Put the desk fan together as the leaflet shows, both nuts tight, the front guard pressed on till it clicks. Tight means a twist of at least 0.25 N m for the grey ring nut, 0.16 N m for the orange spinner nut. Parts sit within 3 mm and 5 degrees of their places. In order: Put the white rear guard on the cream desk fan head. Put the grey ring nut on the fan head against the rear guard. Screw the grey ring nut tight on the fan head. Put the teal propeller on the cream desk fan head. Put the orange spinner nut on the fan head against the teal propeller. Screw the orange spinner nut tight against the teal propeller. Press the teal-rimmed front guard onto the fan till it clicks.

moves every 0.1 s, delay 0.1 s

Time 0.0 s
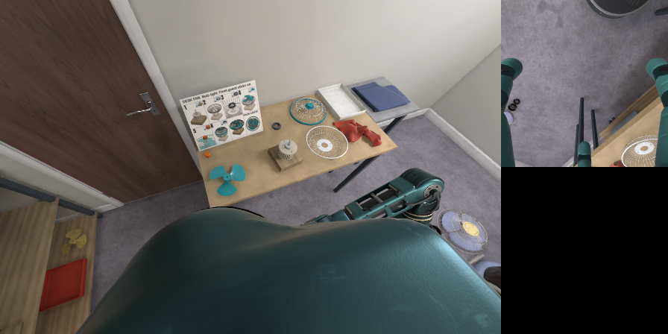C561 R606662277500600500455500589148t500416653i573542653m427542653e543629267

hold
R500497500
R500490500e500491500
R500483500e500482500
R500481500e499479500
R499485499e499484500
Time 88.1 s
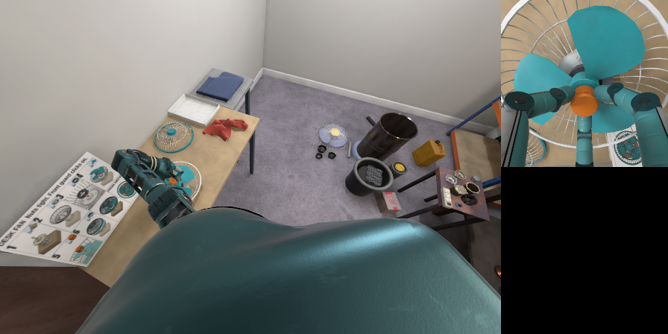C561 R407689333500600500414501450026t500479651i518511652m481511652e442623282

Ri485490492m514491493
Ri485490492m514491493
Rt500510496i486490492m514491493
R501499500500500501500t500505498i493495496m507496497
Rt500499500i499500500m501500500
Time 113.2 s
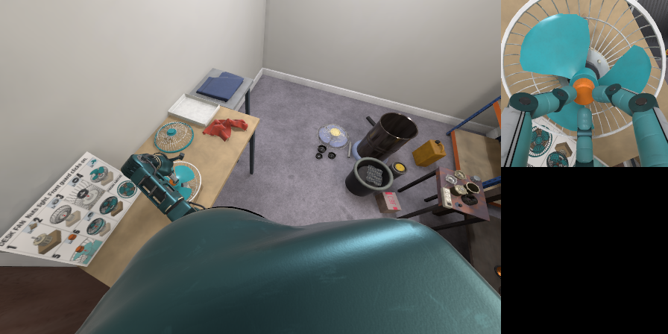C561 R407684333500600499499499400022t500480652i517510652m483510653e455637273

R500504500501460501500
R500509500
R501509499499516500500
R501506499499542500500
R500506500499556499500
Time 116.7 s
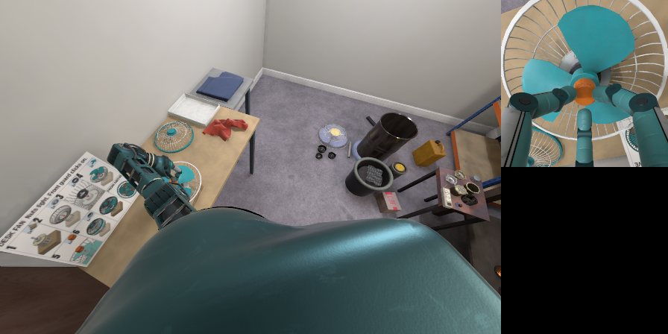C561 R407684333500600500406500465024t500480652i517510652m481511654e441620284

hold
hold
R500500500500485500500
R499500500500461500500
R500501499500445500500
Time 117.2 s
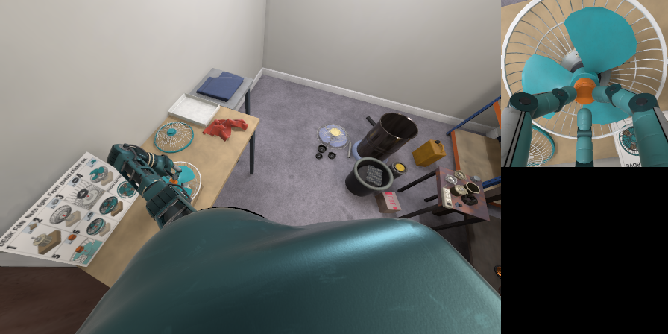C561 R407684333500600500410500457022t500480652i517510652m483510652e441622283

R501500499501440501500
R502500499501440501500
R502500500500440500500
R501501501500440500500
R500501501500440501500
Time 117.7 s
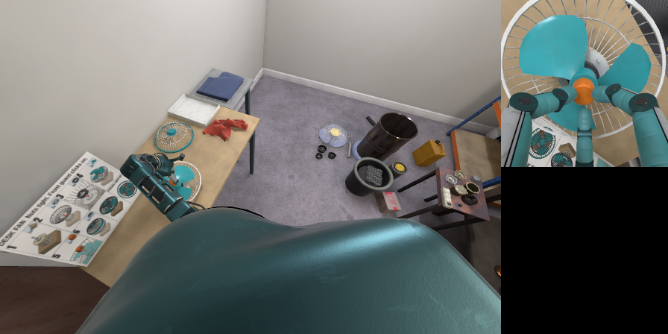C561 R407684333501600499506499400022t500480652i517510652m483510652e455637273

R500503501501455501500
R500508500501479501500
R501509499500510501500
R501506499499538500500
R500505499499554499500
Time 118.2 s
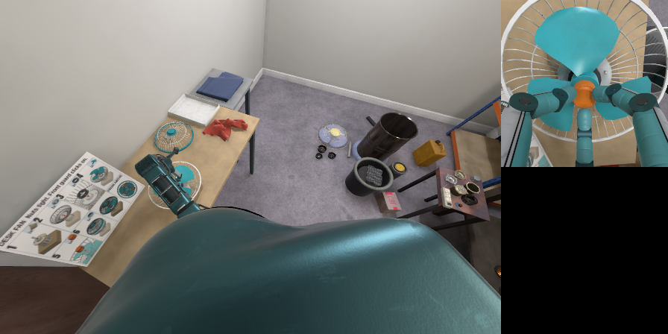C561 R406686333500600501548501412022t500480653i517510652m483510652e461640272

R500505500499560499500i501500501
R500505501500561499500
R500504500500562499500
R500504500500562499500m499500502
R500504500499562499500
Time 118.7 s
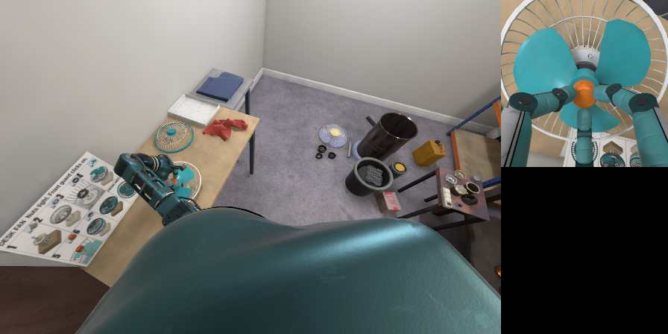C561 R406686333499600500439499421023t500480652i517510653m483510652e449632277

R501501500499548498500
R501496500500524498500
R501494500500495499500
R501496500500465500500i499500499
R501498499500446500500m500500499
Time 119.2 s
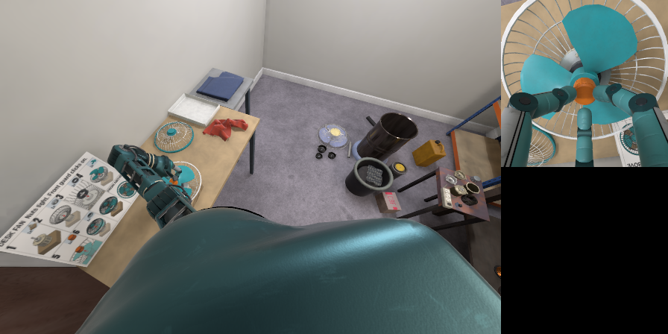C561 R407685333500600500409500458023t500480653i518510653m482510654e442622283

R502499499500441499500
R502500499500440499500
R501501500500440500500
R500500501500440501500
R501500501500440501500
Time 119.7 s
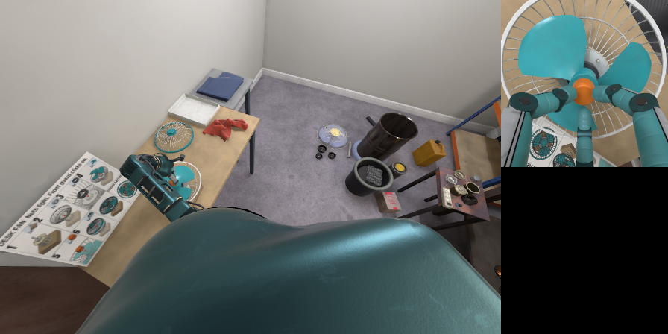C561 R407684333501600499492499400023t500480653i517510652m483510653e455637273

R501503501501453501500
R501508500501477501500
R500509499500507500500
R500506499499535500500
R500505500499552500500
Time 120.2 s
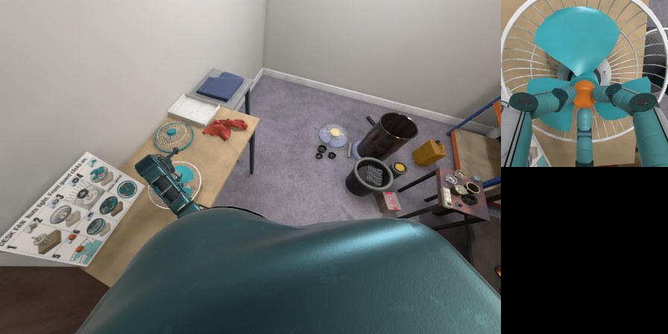C561 R406686333500600501549501413022t500480653i517510652m483510652e461640272

R500505500499559499500
R500505500500562499500
R500504500500562499500i500500501
R500504500500562499500
R500504500499562498500m500500501
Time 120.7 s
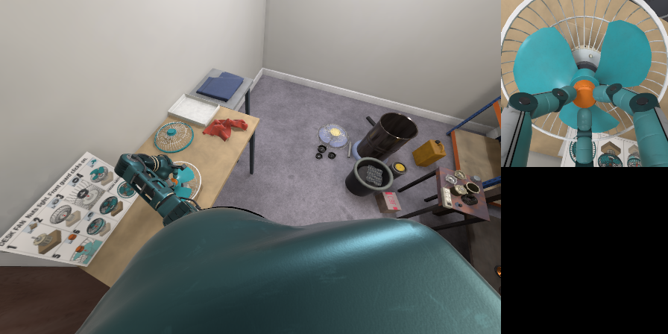C561 R406686333499600500441499420023t500480652i517510652m483510652e449632276

R501501500499551498500
R501496500499527498500
R501494500
R501495500
hold
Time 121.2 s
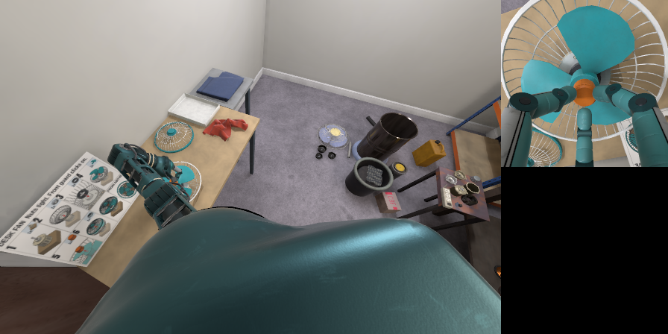C561 R407685332500600500406500465023t500480653i517510653m483510653e441620284

hold
Ri500500499
R499500501500489500500
R499500500500466501500
R500501499500448501500
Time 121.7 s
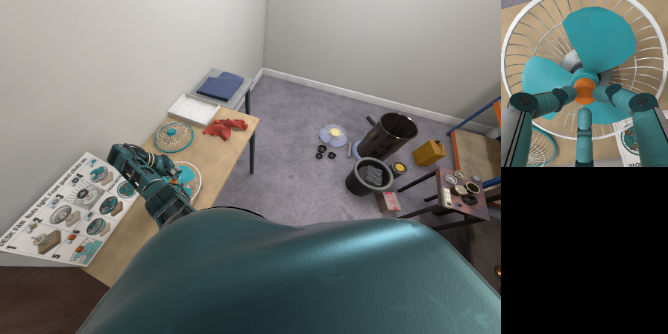C561 R407684333500600499412500453023t500480652i517510652m483510653e441621284

R502500499501441500500
R502499499501439500500
R501500499500439500500
R501501500500440500500
R501501501500440501500
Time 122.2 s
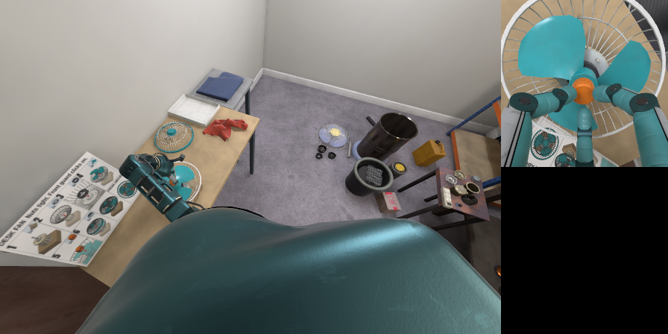C561 R407684333501600499491499400023t500480652i517510652m483510653e454636274

R501503501501451501500
R500507501501474501500
R500509499499504501500
R500507499499533500500
R500506500499551499500
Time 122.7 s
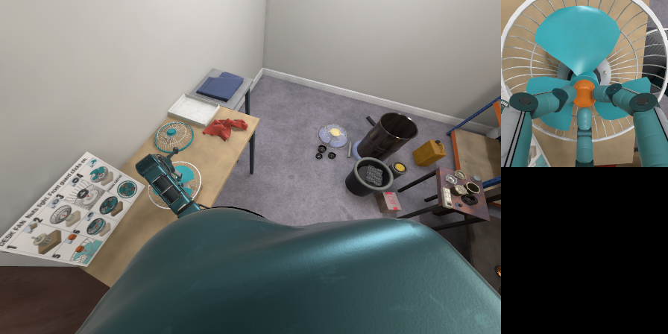C561 R406686333499600500544500410022t500480653i517510652m484509652e461640272

R500505501500559499500
R500505501500562499500m498501501
R501505501500562499500
R501504500500562499500
R501504499499562499500i499499500
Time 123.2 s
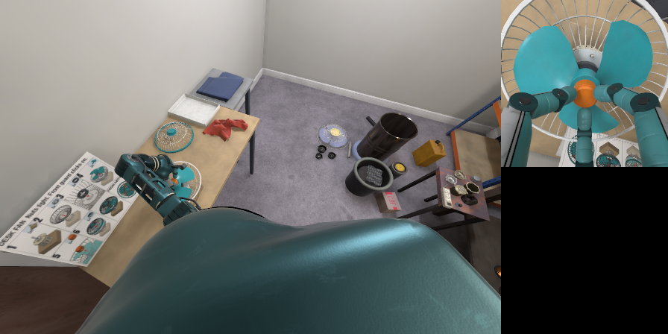C561 R406686333499600500442500418024t500480652i518511652m482510653e449632276

R501501499499553498500
R501495500500529498500i497498500
R501491500500510499500m502499499
Rt500502499m502499499
R501497499i499500500
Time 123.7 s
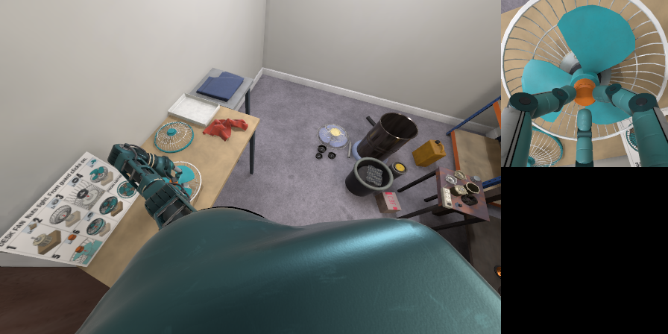C561 R407685333500600500406500465023t500480653i517510653m482510653e441621284

hold
Ri501500500
R499500501500490500500t500495500i505503500m497502500
R499501501500468500500t500491500i508505500m493504500
R500501500500449500500
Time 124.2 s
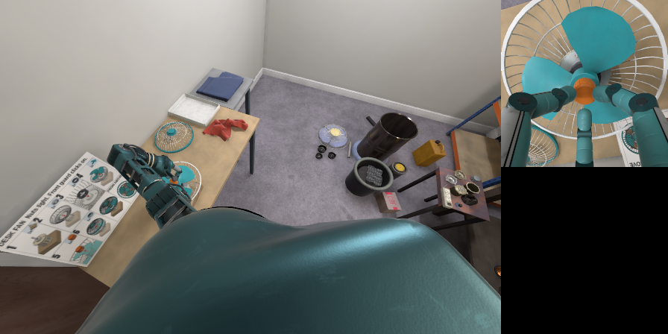C561 R407684333500600500411500454026t500479652i518511653m481511652e441622283

R501500499500441500500
R501499499500439500500
R501500500501440500500
R501503500501440501500
R501508500500440501500
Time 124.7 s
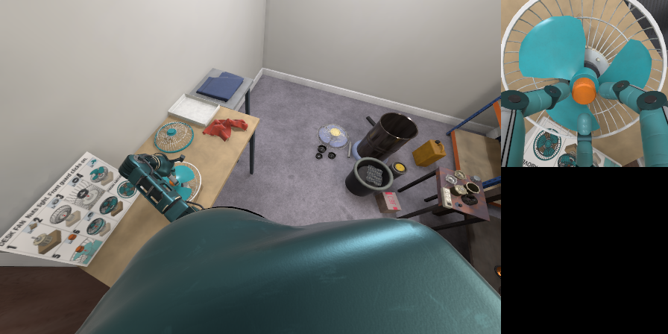C561 R406684333501600500488500401040t500472652i524514653m476514653e454636274

R501511501500450501500
R500512501500472501500
R500511500
R500507499
hold
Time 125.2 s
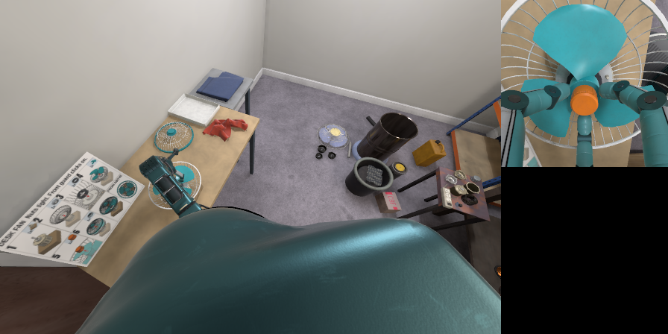C561 R407690333500600500555500416040t500472652i524514653m475514653e462641271

hold
hold
R501499500500502500500t500504500i496498500m504498500
R501499500500503500500i495497500
R500500500500503500500t500504500m504497500
R499500500500503500500t500504500i495497500m505497500
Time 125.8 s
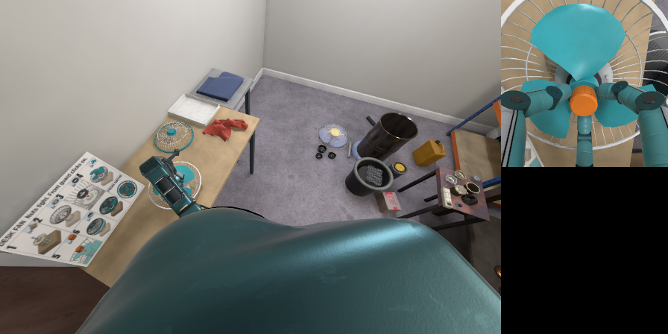C561 R407690333500600500552500415034t500475652i522513653m478513653e462641271

R500500500500504499500t500504500i495497500
R500500500500504499500t500499500i498499500m501500500
R500500500500503500500t500509496i488493494m512493494
R500501500500504500500t500518491i477487485m524486485
R500500500500510500500t500522489i473484482m527484482
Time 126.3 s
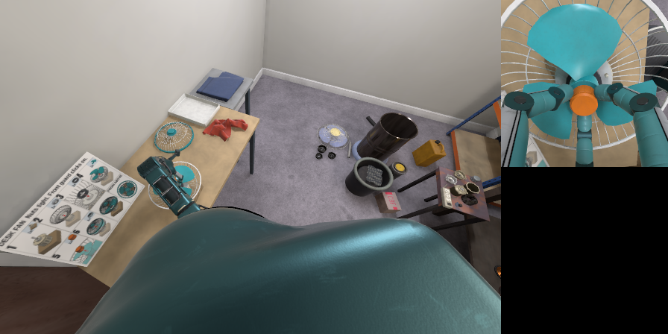C561 R407690333500600500547500412028t500477652i519511653m480511653e462640271

R500499500500516500500t500523488i472484480m529483480
R500499500500519500500t500524487i471483479m530482479
R500499500501520500500
R500499500501520500500t500523488
R500499500500520500500
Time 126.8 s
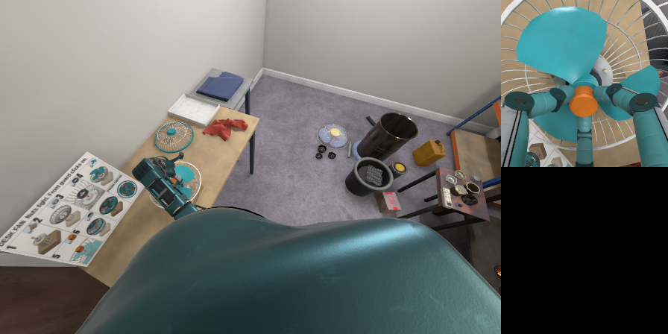C561 R407690333500600500521500402025t500479651i517510652m481511652e459640271

R499499501500520500500
R500499501500520500500
R500499501500520500500
R500499501500519499500
R500499501500515499500
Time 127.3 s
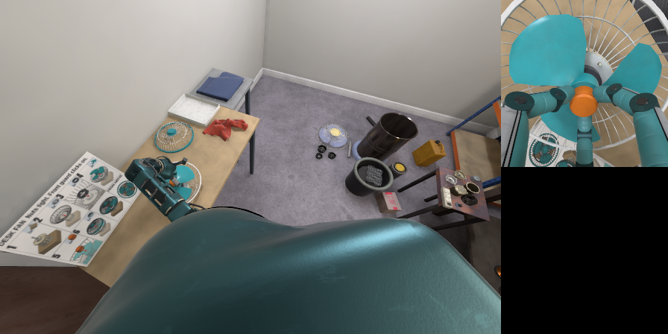C561 R407690333500600500489500401025t500479651i517510652m481511652e455637273

R500499501500511500500
R500499500500509500500
R500499501500508500500
R500500501500498500500
hold
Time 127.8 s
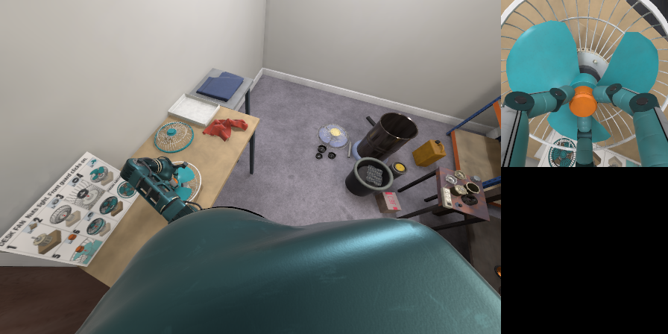C561 R407690333500600500468500405025t500478651i517510651m481511652e452635274

hold
hold
Ri472484481m530482480
R500500501500502500500
R500500501500505500500m530482480
